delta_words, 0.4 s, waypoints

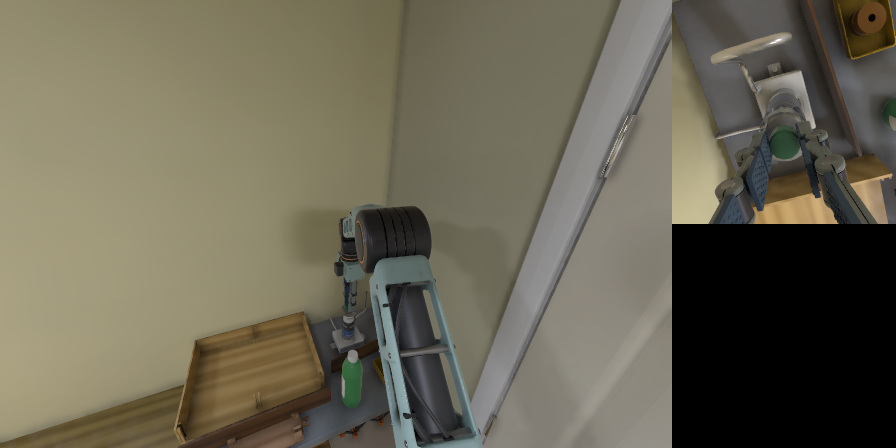R 48 551 618, 1 100 1, 34 0 -94, 27. Base. Camera 740, 0 38 92, 100 0 0

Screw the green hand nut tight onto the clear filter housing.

R left 2 near 3 cw 46 tipleft 1 close 9 B500500500
